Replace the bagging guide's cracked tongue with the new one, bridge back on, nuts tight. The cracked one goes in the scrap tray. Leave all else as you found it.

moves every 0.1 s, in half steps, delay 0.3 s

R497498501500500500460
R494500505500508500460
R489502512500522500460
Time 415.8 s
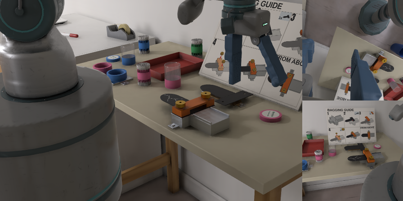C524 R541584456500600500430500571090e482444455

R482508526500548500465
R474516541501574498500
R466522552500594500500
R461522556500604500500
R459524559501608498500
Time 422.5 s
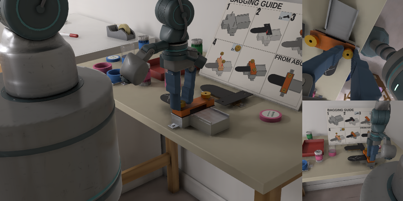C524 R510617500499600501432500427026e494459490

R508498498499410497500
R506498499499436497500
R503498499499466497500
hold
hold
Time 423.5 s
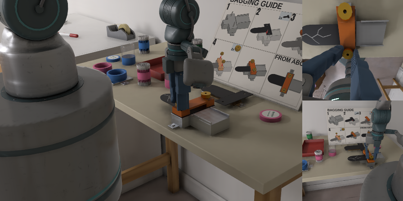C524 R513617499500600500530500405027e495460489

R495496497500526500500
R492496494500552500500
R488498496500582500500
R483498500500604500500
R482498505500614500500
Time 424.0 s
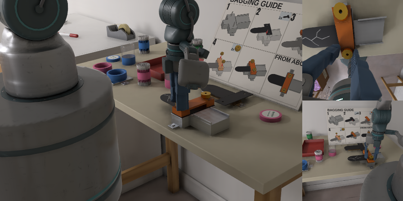C524 R513617498500600500517500401035e495460488

R485498507500618500500
R488498511500618500500
R489498512500618500500
R491498513502618501500
R494498515503618499500
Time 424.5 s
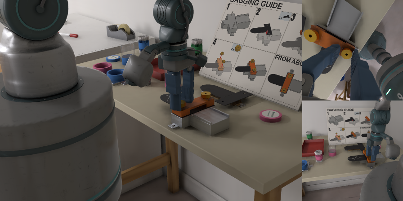C524 R510617499500600500426500433035e494459490

R499498516501616498500
R504498515500616500500
R505498513502618501500
R508498510503618499500
R512498508501616498500
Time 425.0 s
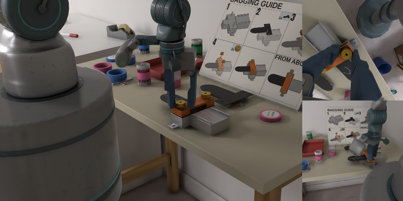C524 R509617503501600500407501536035e492459492

R513498506500616500500
R514498505500616500500
R514498497501616498500
R513498495501618498500
R513498492501618498500
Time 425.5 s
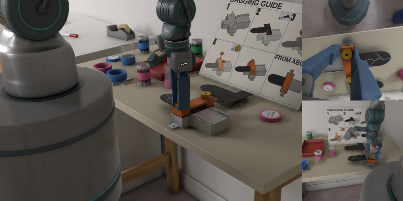C524 R512617506500600499491500600035e492460493

R512498489501616498500
R507498486500616500500
R504496483500616500500
R501496484498616499500
R497498483498616499500
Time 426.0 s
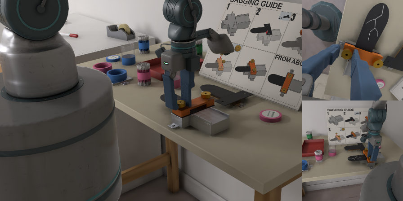C524 R516617504500600500585500553035e494461491

R495500487498612499500
R492500490500592500500
R490498493500566500480
R492498497500536500500
R496498499
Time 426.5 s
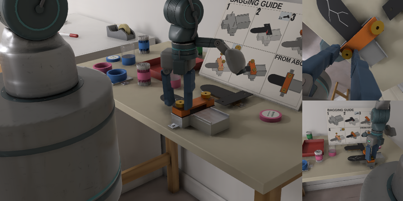C524 R516617500500600500587500451035e495460489

hold
hold
R498498499500500500500
R498498499500496500500
R499498502500476500500
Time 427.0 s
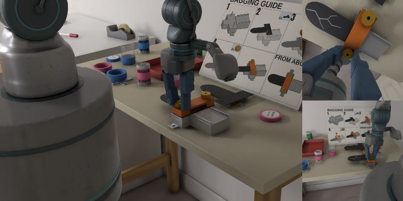C524 R515617499500600500574500432026e495460489

R501498506500448500500
R502498508500418500500
R502496511500396500500
R498496513500386500500
R495496514500384500500
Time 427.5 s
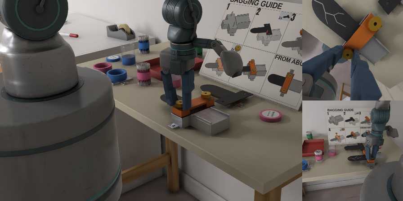C524 R515617500500600500589500455026e495460489

R494496513500384500500
R490496510502384501500
R487496508502382501500
R485496507501382503500
R485496504499384502500
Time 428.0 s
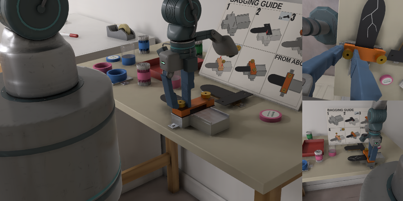C524 R515617504501600499582500558026e494460491

R483496500499384502500
R482496497499384502500
R485496494499384502500
R484496491497384501500
R488494489497384501500
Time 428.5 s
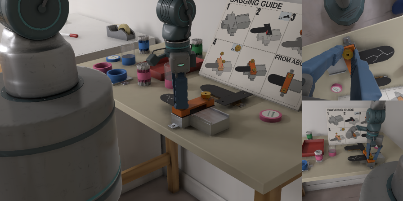C524 R512617505501600500496500600026e493460493

R489494488497382501500
R493494485497382501500
R496494485497382501500
R499494484497384501500
R500494486498384499500
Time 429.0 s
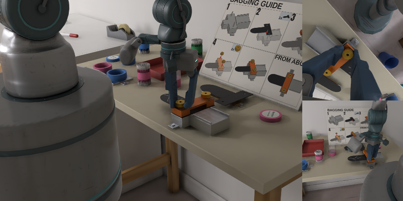C524 R509617503501600501405500531026e492459492

R505494486498382499500
R506494487498382499500
R508494491498384499500
R510494492499384497500
R511492495499386497500
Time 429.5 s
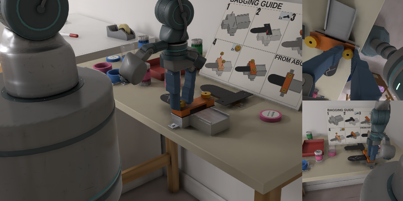C524 R510617500499600501430500429026e494459490

R508492498499406497500
R506492499499434497500
R503492499499466497500
hold
hold
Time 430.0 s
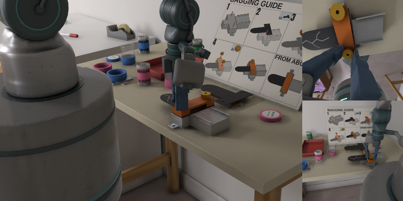C524 R513617499499600500520500402026e495460488

R498494499500500500510
R498494499500500500509
hold
hold
R498498499500504500500
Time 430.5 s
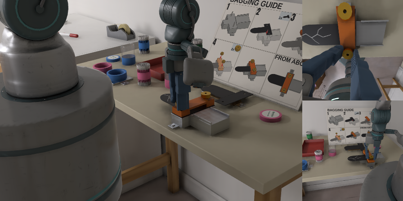C524 R513617498500600499530499405034e495460489

R495500497501524498500
R492500494501550498500
R488500496502582501500
R484500501502606501500
R482498505500616500500
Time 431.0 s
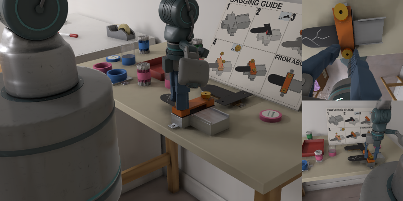C524 R513617498501600500517500402035e494459488

R483498507500616500500
R486498510500618500500
R489498512500618500500
R493498514502618501500
R494498515502618501500
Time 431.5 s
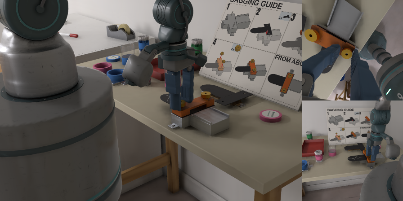C524 R509617499501600500426500432035e493459490

R500498514500616500500
R504498515500616500500
R505498513501618498500
R506498512501618498500
R510498510503616499500
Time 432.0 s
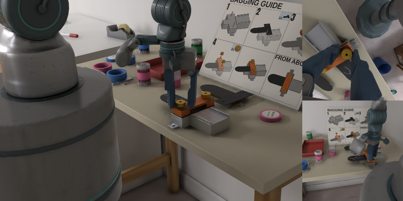C524 R509617503500600499407500536035e492459492

R514498505503616499500
R514498500501616498500
R513498499500616500500
R512498496500616500500
R515496493501618498500
